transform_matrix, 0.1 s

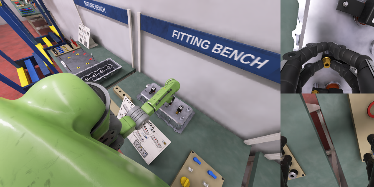R 147 -495 167, 0 0 -100, 42 91 0, 126, tips 18 -74 147, 18 74 147, -18 74 147, -18 -74 147. L 559 128 102, 8 -1 -100, 99 13 8, 0, tips 19 5 146, 18 -6 146, -18 -12 147, -18 13 147. Base. Head 38 53. Camera 91 44 805, 47 37 -80, 61 -79 0
right matrix: -0.906 0.424 0.000 0.147 0.424 0.906 -0.003 -0.495 -0.001 -0.003 -1.000 0.167; gripper: 0.126; thumb: 0.018 -0.074 0.147; index: 0.018 0.074 0.147; middle: -0.018 0.074 0.147; ring: -0.018 -0.074 0.147
left matrix: -0.130 0.988 0.080 0.559 0.991 0.131 -0.008 0.128 -0.018 0.078 -0.997 0.102; gripper: 0.000; thumb: 0.019 0.005 0.146; index: 0.018 -0.006 0.146; middle: -0.018 -0.012 0.147; ring: -0.018 0.013 0.147
base: 0.000 0.000 0.000
head: 0.662 0.925

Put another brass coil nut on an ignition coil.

right matrix: -0.905 0.424 0.001 0.147 0.424 0.905 -0.004 -0.494 -0.002 -0.003 -1.000 0.167
left matrix: 0.123 0.984 0.128 0.563 0.992 -0.122 -0.015 0.129 0.000 0.129 -0.992 0.102; thumb: 0.019 -0.005 0.140; index: 0.018 0.011 0.136; middle: -0.018 0.009 0.137; ring: -0.018 -0.008 0.137
head: 0.659 0.924
